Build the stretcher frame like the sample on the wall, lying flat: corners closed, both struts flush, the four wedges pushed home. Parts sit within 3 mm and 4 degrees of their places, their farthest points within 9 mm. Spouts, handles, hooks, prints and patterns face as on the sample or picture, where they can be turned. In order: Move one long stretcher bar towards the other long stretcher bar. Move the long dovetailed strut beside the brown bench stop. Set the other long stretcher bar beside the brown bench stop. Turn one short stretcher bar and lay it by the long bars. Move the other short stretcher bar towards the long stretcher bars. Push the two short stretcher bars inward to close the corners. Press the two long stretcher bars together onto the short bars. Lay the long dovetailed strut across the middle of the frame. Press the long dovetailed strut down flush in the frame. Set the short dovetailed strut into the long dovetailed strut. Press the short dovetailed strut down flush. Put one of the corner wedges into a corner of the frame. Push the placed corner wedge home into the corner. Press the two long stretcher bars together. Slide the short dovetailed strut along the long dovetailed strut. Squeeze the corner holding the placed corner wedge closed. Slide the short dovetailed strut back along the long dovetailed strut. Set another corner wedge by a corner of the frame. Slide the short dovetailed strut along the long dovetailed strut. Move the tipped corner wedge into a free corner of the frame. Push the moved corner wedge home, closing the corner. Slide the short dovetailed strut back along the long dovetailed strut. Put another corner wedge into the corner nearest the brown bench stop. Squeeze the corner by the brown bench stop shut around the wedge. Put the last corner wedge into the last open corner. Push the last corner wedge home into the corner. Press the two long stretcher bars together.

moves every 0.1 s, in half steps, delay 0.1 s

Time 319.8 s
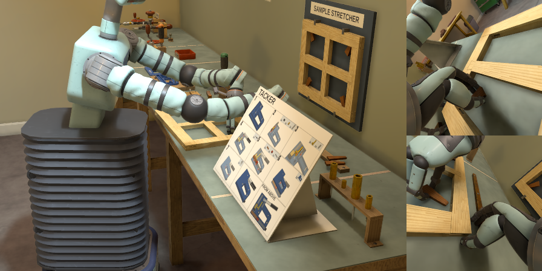C522 R554672673483599503523501597040t513513605i517566605m503565605e491629621 L525672682501600500510500599017t513476604i518447605m504447605e483640760

L506496501
Rm500501500
L502496502
L502494502
hold
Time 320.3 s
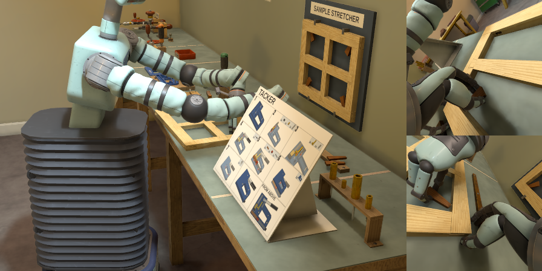C522 R554672673483599503523501597039t513513605i517566605m504564605e491629621 L526672682501600500510500599017t513476604i518447605m504447605e484639759

Rm500502500 L502496502
L502494502
L500494502
L500494502
L500494502t503485496m499503499
